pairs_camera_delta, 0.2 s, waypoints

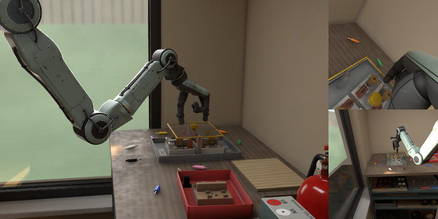R 110 33 1495, 2 97 23, 91 -11 40, 53, tips 19 7 149, 19 106 150, 7 52 90, -13 49 79. Base. Camera 500, 0 -97 -22

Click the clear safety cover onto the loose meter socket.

position x=-42 y=-31 z=-37 rotation rx=-0.1 ry=-0.1 rz=+0.1 grip=+1 thumb thumb_x=+0 thumb_y=+0 thumb_z=+0 index index_x=+0 index_y=+0 index_z=+0 middle middle_x=+0 middle_y=+0 middle_z=+0 ring ring_x=+0 ring_y=+0 ring_z=+0 | base forward=+0 left=+0 turn_left=+0.0
